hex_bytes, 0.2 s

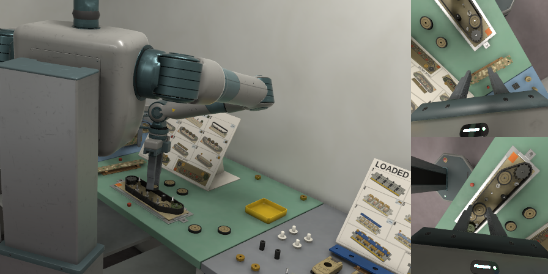R -119 780 1602, -4 99 -14, 28 14 95, 42. L -232 731 1845, 0 100 0, -97 0 -24, 51. Base. Camera 1658, 3 35 94, 100 -8 0

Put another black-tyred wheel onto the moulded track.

7F380A855800800800BF68037FC7FF8008008009AF800800800
